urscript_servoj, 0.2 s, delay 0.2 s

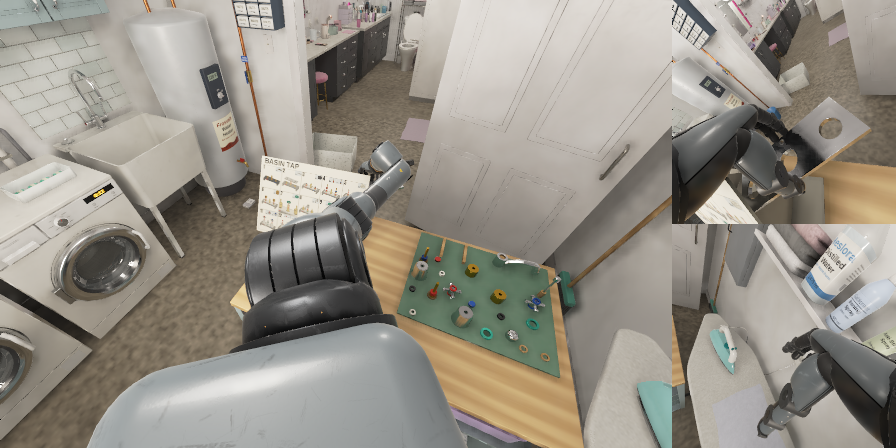R joints 70 81 -50 121 73 -79 58, 586 -216 1430, 0 0 -100, 100 0 0, 96, tips 17 -13 122, 29 106 123, 6 107 125, -18 107 121. L joints 15 48 24 41 3 -59 58, 376 832 1072, 0 1 -100, 2 -100 -1, 70, tips 18 -4 124, 27 -90 125, 6 -90 125, -16 -84 121. Torso joints 933. Base. Head 78 46. Camera 68 80 1689, 15 68 -72, 98 -22 0
servoj([1.2202, 1.4160, -0.8658, 2.1092, 1.2693, -1.3776, 1.0136]) # right
rq_move(0) # right
set_thumb([0.017, -0.013, 0.122]) # right
set_index([0.029, 0.106, 0.123]) # right
set_middle([0.006, 0.107, 0.125]) # right
set_ring([-0.018, 0.107, 0.121]) # right
servoj([0.2587, 0.8365, 0.4148, 0.7234, 0.0585, -1.0218, 1.0176]) # left
rq_move(70) # left
set_thumb([0.018, -0.004, 0.124]) # left
set_index([0.027, -0.090, 0.125]) # left
set_middle([0.006, -0.090, 0.125]) # left
set_ring([-0.016, -0.084, 0.121]) # left
set_torso([0.933])
set_base([0.000, 0.000, 0.0000])
set_head([1.3532, 0.7978])

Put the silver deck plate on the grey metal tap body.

servoj([1.2191, 1.4182, -0.8649, 2.1107, 1.2701, -1.3765, 1.0135]) # right
servoj([0.2550, 0.8356, 0.4172, 0.7306, 0.0583, -1.0253, 1.0166]) # left
rq_move(109) # left
set_thumb([0.018, -0.022, 0.124]) # left
set_index([0.027, -0.080, 0.126]) # left
set_middle([0.006, -0.085, 0.124]) # left
set_base([0.000, 0.000, 0.0069])
